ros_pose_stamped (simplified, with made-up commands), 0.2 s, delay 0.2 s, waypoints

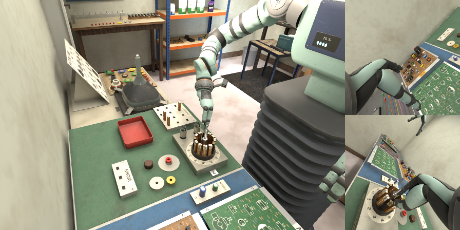R 372 -140 126, 13 23 -97, 49 83 26, 7, tips 13 25 104, 13 53 105, 5 36 62. L 398 244 316, 0 0 -100, -100 0 0, 81, tips 13 10 103, 18 -89 104, 3 -90 105. Base. Camera 715 301 562, -36 -72 -59, -90 43 2
right_pose: {position: {x: 0.3718, y: -0.1397, z: 0.1258}, orientation: {x: 0.260, y: 0.957, z: 0.128, w: 0.033}}
right_gripper: {position: 0.0071}
right_thumb: {thumb_x: 0.0130, thumb_y: 0.0248, thumb_z: 0.1044}
right_index: {index_x: 0.0128, index_y: 0.0530, index_z: 0.1053}
right_middle: {middle_x: 0.0055, middle_y: 0.0362, middle_z: 0.0624}
left_pose: {position: {x: 0.3976, y: 0.2436, z: 0.3164}, orientation: {x: 0.707, y: -0.707, z: -0.001, w: 0.000}}
left_gripper: {position: 0.0806}
left_thumb: {thumb_x: 0.0128, thumb_y: 0.0103, thumb_z: 0.1033}
left_index: {index_x: 0.0178, index_y: -0.0891, index_z: 0.1043}
left_middle: {middle_x: 0.0034, middle_y: -0.0896, middle_z: 0.1052}
base: {forward: 0.0000, left: 0.0000, turn_left: 0.000}

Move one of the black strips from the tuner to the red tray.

right_pose: {position: {x: 0.3718, y: -0.1397, z: 0.1138}, orientation: {x: 0.260, y: 0.957, z: 0.127, w: 0.033}}
right_gripper: {position: 0.0079}
right_thumb: {thumb_x: 0.0126, thumb_y: 0.0245, thumb_z: 0.1046}
right_index: {index_x: 0.0125, index_y: 0.0532, index_z: 0.1053}
right_middle: {middle_x: 0.0054, middle_y: 0.0363, middle_z: 0.0623}
left_pose: {position: {x: 0.3965, y: 0.2438, z: 0.3160}, orientation: {x: 0.707, y: -0.707, z: 0.000, w: 0.000}}
